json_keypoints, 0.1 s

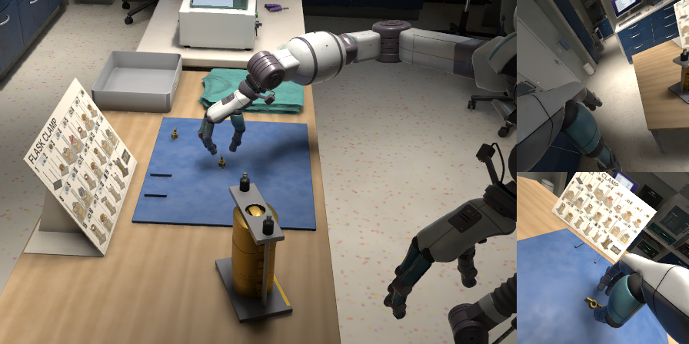R 824 -354 73, 0 1 -100, 99 10 0, 34, tips 21 31 153, 34 85 154, 9 85 154. L 475 491 322, 1 0 -100, -92 -39 -1, 119, tips 22 14 152, 30 -130 154, 6 -130 154. Base. Camera 792 1243 1019, -4 -84 -54, -100 2 4
{"right": {"points": [823.9, -355.2, 192.9, 797.3, -357.3, 72.9, 851.0, -351.7, 73.0], "thumb": [21.3, 31.0, 152.9], "index": [33.9, 85.4, 154.4], "middle": [9.4, 85.4, 154.2]}, "left": {"points": [474.3, 491.5, 442.1, 411.3, 464.3, 321.6, 539.4, 518.2, 322.6], "thumb": [21.5, 13.7, 151.9], "index": [29.9, -129.6, 153.6], "middle": [5.8, -130.1, 154.5]}, "base": [0.0, 0.0, 0.000]}

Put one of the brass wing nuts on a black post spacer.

{"right": {"points": [825.4, -353.6, 185.9, 798.9, -355.9, 65.9, 852.6, -349.9, 66.0], "thumb": [21.4, 31.0, 152.9], "index": [33.9, 85.5, 154.4], "middle": [9.3, 85.5, 154.2]}, "left": {"points": [474.5, 491.6, 441.9, 411.4, 464.4, 321.5, 539.6, 518.3, 322.4]}, "base": [0.2, -0.1, 0.000]}
